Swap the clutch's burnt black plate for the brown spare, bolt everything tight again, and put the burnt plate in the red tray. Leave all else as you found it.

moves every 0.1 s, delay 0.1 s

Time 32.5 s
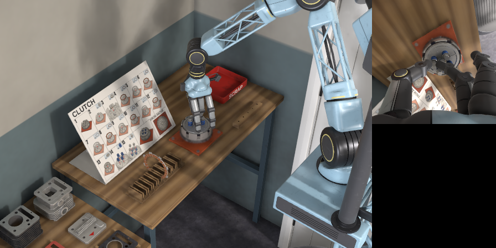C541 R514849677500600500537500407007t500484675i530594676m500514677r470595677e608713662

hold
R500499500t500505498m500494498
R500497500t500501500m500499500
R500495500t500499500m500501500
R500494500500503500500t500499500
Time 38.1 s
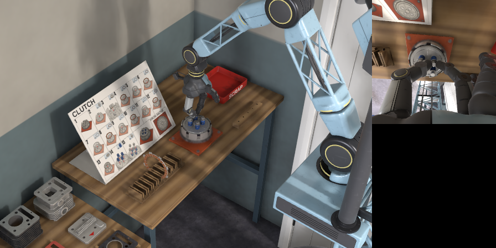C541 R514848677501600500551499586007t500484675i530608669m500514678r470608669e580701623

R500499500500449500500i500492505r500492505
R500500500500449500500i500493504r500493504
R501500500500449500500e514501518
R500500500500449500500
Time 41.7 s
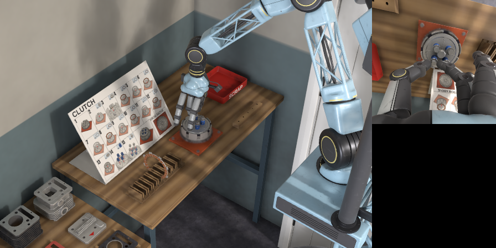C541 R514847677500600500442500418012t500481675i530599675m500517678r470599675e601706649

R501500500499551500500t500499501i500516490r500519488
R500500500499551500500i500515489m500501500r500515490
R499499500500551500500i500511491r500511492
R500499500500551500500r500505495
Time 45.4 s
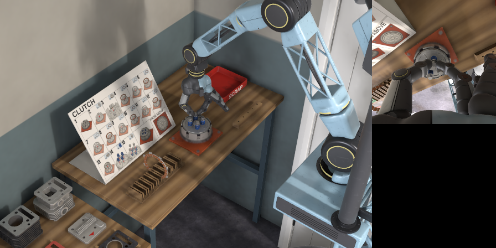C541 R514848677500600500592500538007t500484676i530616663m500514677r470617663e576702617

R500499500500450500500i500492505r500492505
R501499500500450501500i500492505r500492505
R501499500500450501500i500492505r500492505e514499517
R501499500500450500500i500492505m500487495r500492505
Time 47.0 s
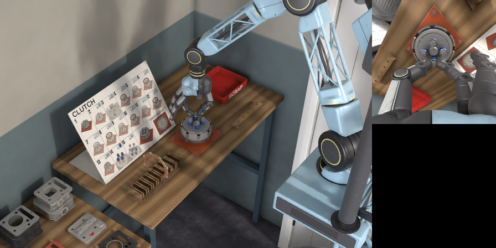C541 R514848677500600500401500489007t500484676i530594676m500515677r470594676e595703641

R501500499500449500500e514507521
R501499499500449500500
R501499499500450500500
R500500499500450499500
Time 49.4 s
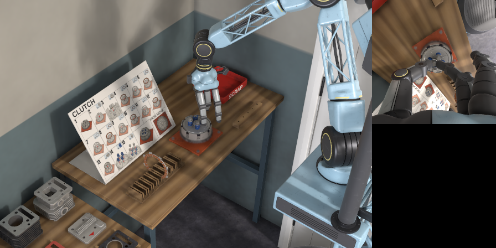C541 R522839675500600500525500403007t500484676i530594676m500514677r470594676e616707656

R536500495500553499500
R535500496499553499500
R533500498499553500500
R532500499500554500500
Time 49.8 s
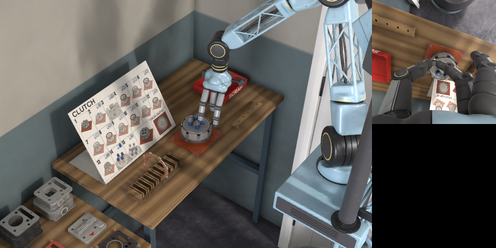C541 R536839673500600500452500412007t500484676i530594676m500514677r470594676e619697641

R529500501500554500500
R526500503499553499500
R523500505499553499500
R521500507500553499500
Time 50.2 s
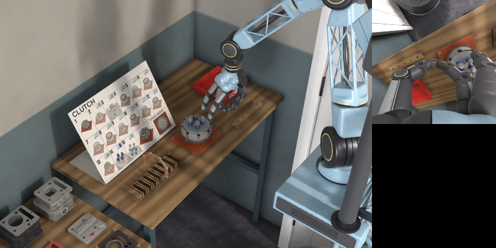C541 R547839674500600500405499470007t500484676i530594676m500514677r470594676e619692629

R516500508500552500500
R513500508500551500500e499498493
R510501508500550500500
R508502507500549499500
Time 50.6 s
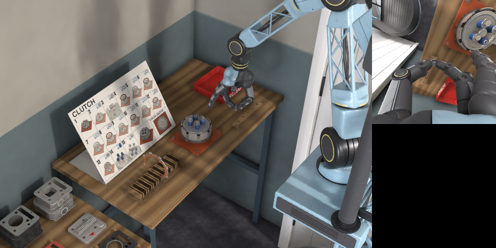C541 R554839677500600500409500542007t500484676i530594676m500514677r470594676e618690624

R506503507500549500500
R504504507500549500500
R504504507500548500500
R503505507500548500500
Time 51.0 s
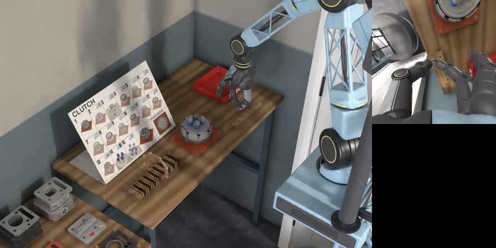C541 R556840680500600500457500590007t500484676i530594676m500514677r470594676e616690622

R503506507500548500500
R503508507500549500500
R503510508500549500500
R502513509501548500500
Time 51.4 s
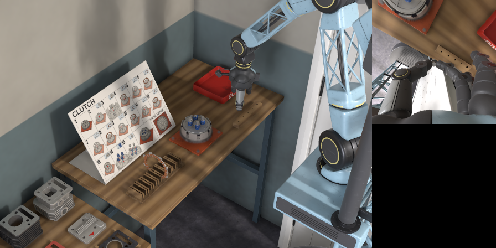C541 R558843683500600500525500597007t500484676i530594676m500514677r470594676e612690623

R502516509501548500500e487506509
R502519508500548500500
R502522508500549500500
R502524508500547500500
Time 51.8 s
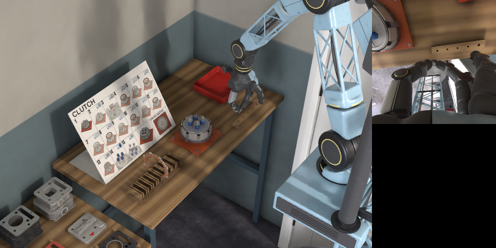C541 R559850687500600500580500559007t500484676i530594676m500514677r470594676e606693626

R501525507500544500500
R502522506500535500500
R501516504501524499500
R501508502501513499500
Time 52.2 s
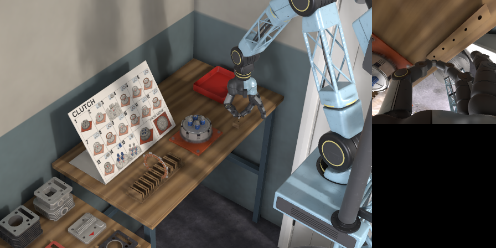C541 R559860689500600499600500507007t500484676i530594676m500514677r470594676e597697631

R500503501500505500500
hold
hold
R500499499501500500500
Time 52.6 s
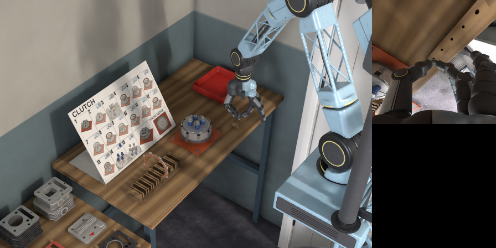C541 R559861690500600499600500499007t500484676i530594676m500514677r470594676e595698632

hold
hold
R500502500500500499500
R499504500500500498500
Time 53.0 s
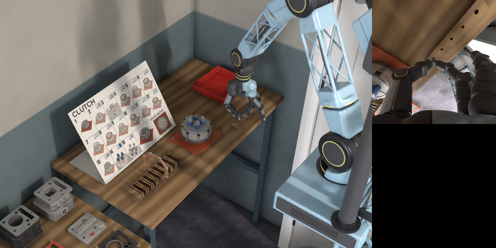C541 R559861690501600500600499499007t500484676i530594676m500514677r470594676e595698631

R499506500
R499507501500500499500
R501507501
R500507500
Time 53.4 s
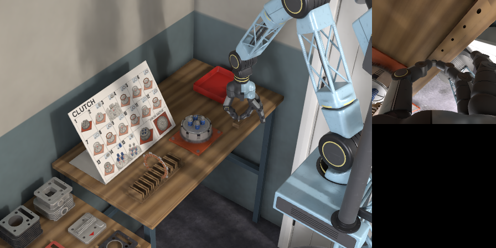C541 R559863690502600500600498499007t500484676i530594676m500514677r470594676e593699632

R500506500
R500505500
hold
R501501500
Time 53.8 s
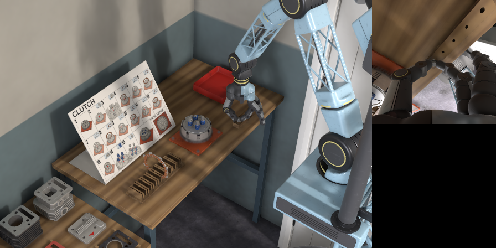C541 R559866690503600500600497499007t500484676i530594676m500514677r470594676e591701634

hold
hold
Rt500507497m500491496
Rt500502499m500497499
Rt500499500m500501500
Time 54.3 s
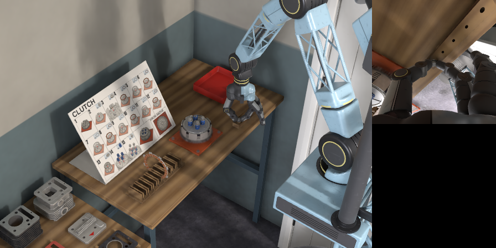C541 R559866690502600500600498499007t500484676i530594676m500514677r470594676e591701634

R500500500
R500498500t500499500
R500496500t500498500m500500499
R499492500t500497500m500502500
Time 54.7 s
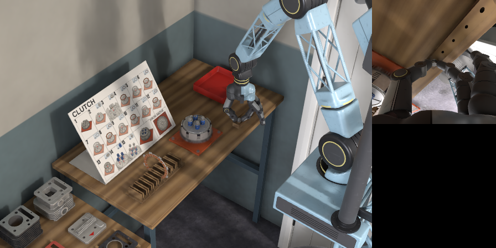C541 R559866690503600500600497499010t500483676i530594676m500516678r470594676e591701634

R498488499500501500500t500497500m500502500
R493482497500504500500i500502499r500502499
R488477495500507500500i500515492r500515492e506492485
R479471492500511500500i500517491r500520489
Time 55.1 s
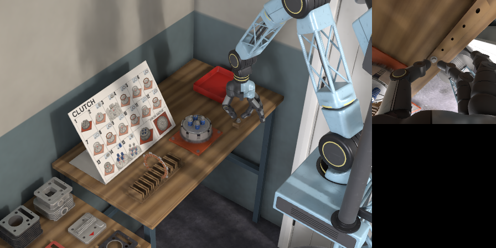C541 R558861689502600500600498497014t500480676i530594676m500518678r470594676e593699631

R474469490499514500500i500521488r500518490
R469468487499516501500i500517488r500515490
R465470486500517501500i500513490r500512491
R459475484500517501500i500508493
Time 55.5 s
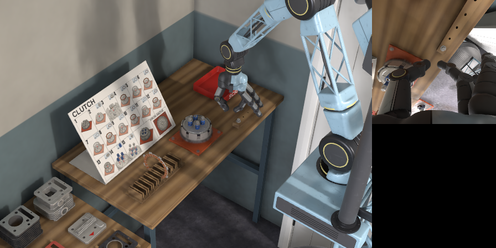C541 R548849685502600499598498479015t500480676i530616664m500518678r470615665e594695622

R452483481500517500500r500505495
R445492478500517500500
R443498477500517501500i500501499r500502498
R453502481500513501500r500505496
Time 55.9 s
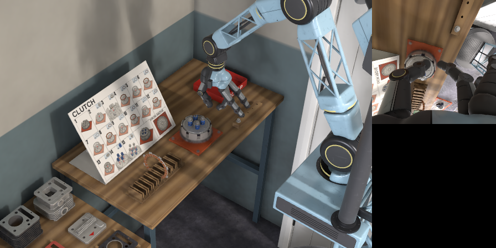C541 R529841678502600500589498455015t500480676i530624657m500518678r470621660e588695615

R469503488500509501500r500505496
R478503492500507501500e484506493
R480504492500506501500e479507486
R482506492500505501500e477508483
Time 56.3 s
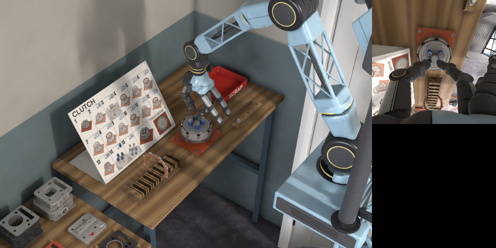C541 R514842673501600500581499442015t500480676i530624657m500518678r470625657e579698613

R487505495500504501500e482506485
R495503498
hold
hold
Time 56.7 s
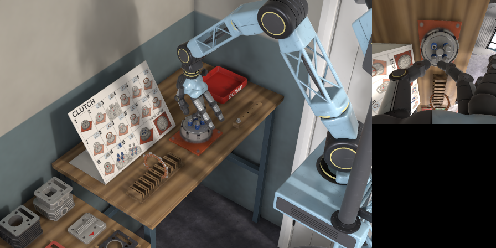C541 R508844670500600500578500437015t500480676i530624657m500518678r470623658e572701607

hold
hold
R500502500
R500505499e493503496
R500509499500499500500e490505495
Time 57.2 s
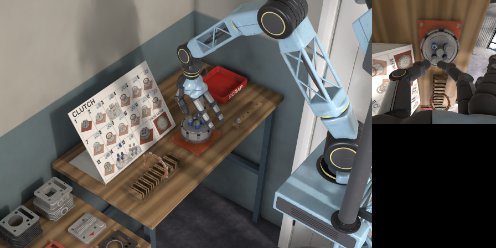C541 R508844670500600500578500437015t500480676i530624657m500518678r470623658e572701607

R499512499e489506495
R500511500500499499500e490506497
R500508500e492504496
R501504500500499500500m500502501e496502497
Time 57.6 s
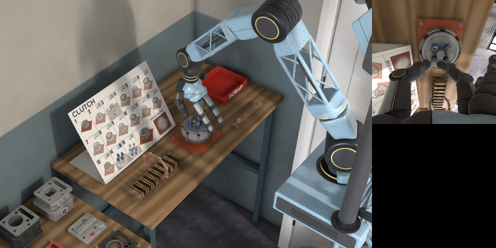C541 R508848670500600500579499438014t500480676i530624657m500517677r470623658e568703605

Re499500498
R501502500m500504502
Rm500505502
Rm500506502
Rt500503500m500504501
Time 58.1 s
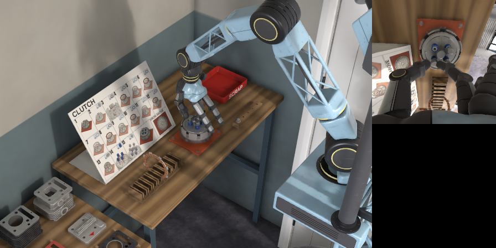C541 R508848670500600499579499439013t500480676i530624657m500516677r470623658e566704605

R501503500501500500500t500505500m500503501
Re496502494
Rt500505500
Rt500501500e495502494
Rt500506497i500497503m500492497r500499500
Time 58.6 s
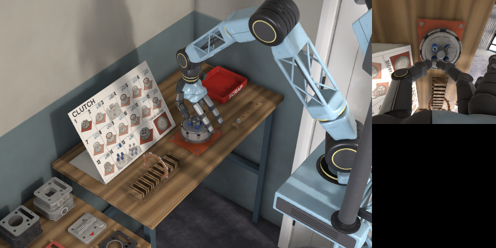C541 R508849670500600500579500439009t500484676i530624657m500516677r470623658e565704603

R501503499500490500500t500513494i500495505m500482493r500496503
R501503499500471500500t500518491i500493506m500475488r500492506
R501502500500456501500t500517492i500492506m500476489r500493506
R501501500500449501500t500517492i500492506r500495504
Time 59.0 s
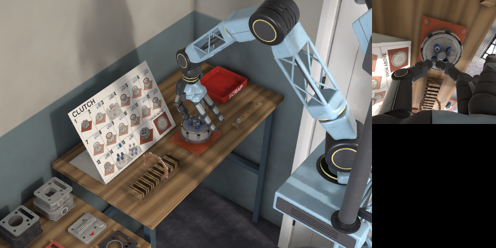C541 R508849670500600500592500460006t500485675i530619662m500514676r470613666e566704604

R501501500500448500500i500492506r500497502
R501501500500449500500i500492505
R501501500500449500500i500492505r500497502
R501501500500449500500i500492505r500497502
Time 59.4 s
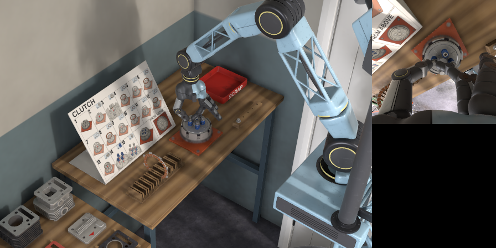C541 R508849670500600500595500530006t500485675i530609669m500514676r470609669e570703610

R501501500500449500500i500492505r500497502
R500501500500449500500i500492505r500498501
R500501500500449501500
R500501500500449500500
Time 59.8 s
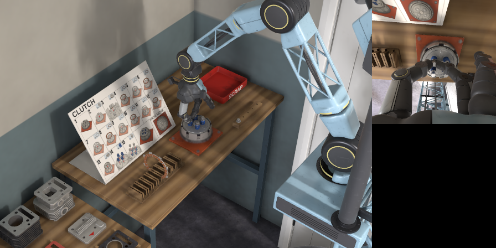C541 R508849670500600500553499585006t500485675i530600674m500514676r470606671e575702616

R500501500500449500500i500499500r500497501
R500501501500449500500
R500501501499449500500r500496502e513501520
R500501500500449500500i500498500r500494503
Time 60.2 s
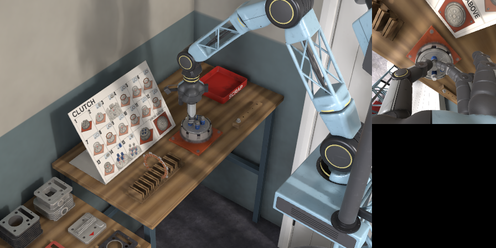C541 R509849670500600500484500599005t500485675i530598675m500514676r470603672e579701622

R500501500500449500500
R500501500500449500500i500497501r500495502
R499501500499449500500r500496501
R499501500499449500500
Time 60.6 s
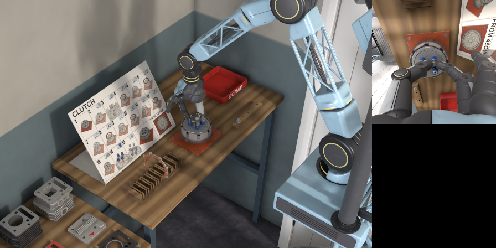C541 R509849670500600500423500564006t500485675i530596676m500514676r470597675e583702628

R500501500500449500500
R500501499500450500500
R500501499500449500500
R500501499500448500500
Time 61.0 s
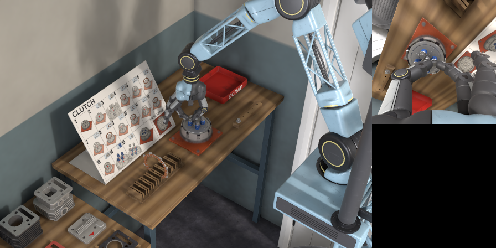C541 R509849670500600500400500499006t500485675i530595676m500514676r470595676e587703635

R500501499500448500500e513506522
R500501499500447500500
R500501499500447500500
R500501498500447500500
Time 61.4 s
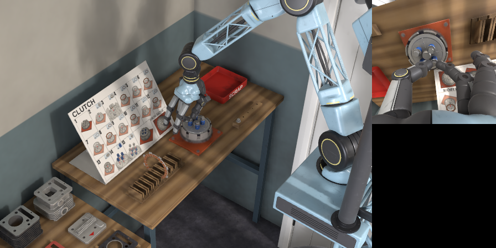C541 R508849670500600500426500432005t500485675i530595676m500514676r470595676e592705643

R500501499500447500500
R500501499500447500500
R501501499500447500500
R501501499500447500500
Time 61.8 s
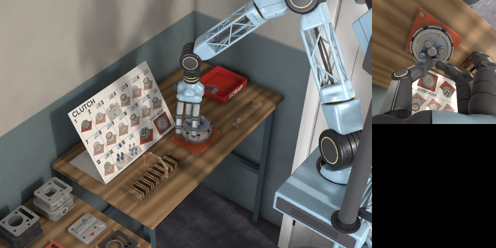C541 R508849670500600500491500400005t500485675i530595676m500513676r470595676e597708650

R501501499500456500500
R501501499500476500500
hold
R501501499500499500500
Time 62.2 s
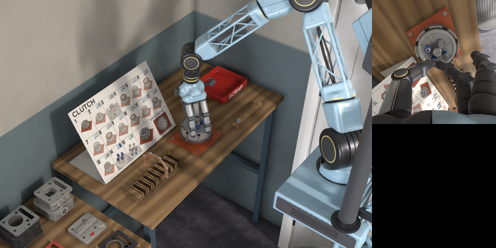C541 R508849670500600500539500408005t500485675i530595676m500513676r470595676e601712657

hold
Rt500514494m500481492r500499501
R501500499t500505498m500493497r500500501
R501498500t500499500m500500501r500500499
R501497500m500501500r500500499
R500495500500502500500
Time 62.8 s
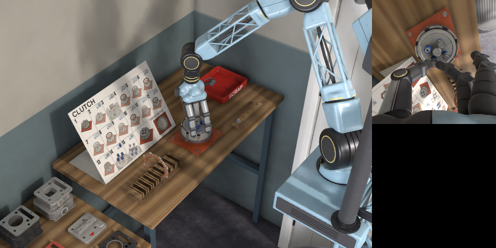C541 R508849670500600500539500408008t500483676i530595676m500514677r470595676e601712657

R500496500500518500500r500501500
R500498500500537500500i500502499r500502499
R500500499500549500500t500498500i500510495m500501501r500509496
R500500499499552500500i500513493r500512494e489491482
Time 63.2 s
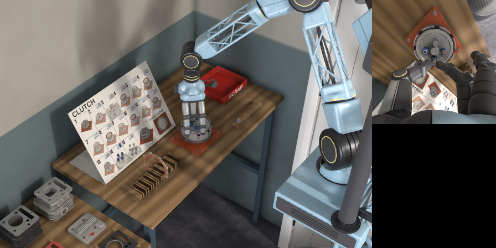C541 R508848670500600500507500400008t500483675i530595676m500514676r470596675e600709654

R500500500499552500500
R500500501500551500500t500499500r500506497
R500500500500551500500i500507496m500501500r500507496
R500499499500551500500i500510494r500511493
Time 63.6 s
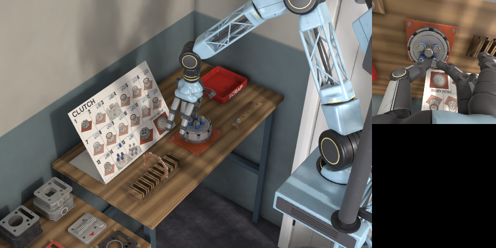C541 R508848670500600500438500421011t500481675i530607669m500515677r470608669e595706646

R500500500500551500500t500499500i500511492m500502501r500512491
R500499500500551500500i500511492r500511492
R500500500499551500500i500508493r500508494
R501499501499551500500i500506495r500505496
